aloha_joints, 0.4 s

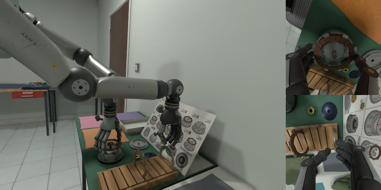R joints 41 -3 -3 52 5 -93 -1, 683 -198 146, 0 0 -100, 100 0 0, 12, tips 0 -16 145, 23 15 147, 0 14 146, -23 14 147. L joints 65 6 -101 71 -68 -21 3, 479 -9 71, 2 0 -100, 87 49 2, 105, tips 0 64 145, 23 -61 146, 0 -59 147, -23 -61 147. Torso joints 925. Base. Camera 296 -658 458, 46 86 -19, 89 -46 7
[1.127, 0.106, -1.758, 1.247, -1.190, -0.367, 0.051, 0.83, 0.000, 0.064, 0.145, 0.023, -0.061, 0.146, 0.000, -0.059, 0.147, -0.023, -0.061, 0.147, 0.707, -0.047, -0.055, 0.909, 0.084, -1.615, -0.017, 0.10, 0.000, -0.016, 0.145, 0.023, 0.015, 0.147, 0.000, 0.014, 0.146, -0.023, 0.014, 0.147, 0.925, 0.000, 0.000, 0.000]

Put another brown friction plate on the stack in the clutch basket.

[1.120, 0.097, -1.766, 1.231, -1.180, -0.375, 0.047, 0.71, 0.000, 0.059, 0.146, 0.023, -0.057, 0.147, 0.000, -0.057, 0.147, -0.023, -0.057, 0.147, 0.708, -0.047, -0.055, 0.909, 0.084, -1.615, -0.017, 0.10, 0.000, -0.016, 0.145, 0.023, 0.015, 0.147, 0.000, 0.014, 0.146, -0.023, 0.015, 0.147, 0.925, 0.000, 0.000, 0.000]
